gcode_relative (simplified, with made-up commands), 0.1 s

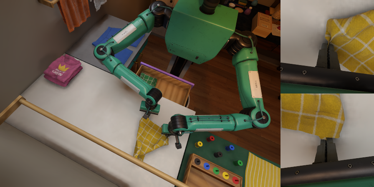R 549 -62 803, 14 3 -99, 22 -98 0, 2. L 602 97 804, 1 0 -100, 34 -94 0, 2. Base. Camera 896 -35 1664, -48 -14 -87, -42 90 9

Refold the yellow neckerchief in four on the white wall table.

T1 G91 G1 X-0.7 Y-3.8 Z4.7 A0.5 B-0.1 C-0.7 S0.0
T2 G91 G1 X-0.1 Y0.9 Z5.1 A-0.1 B-0.5 C0.0 S5.4
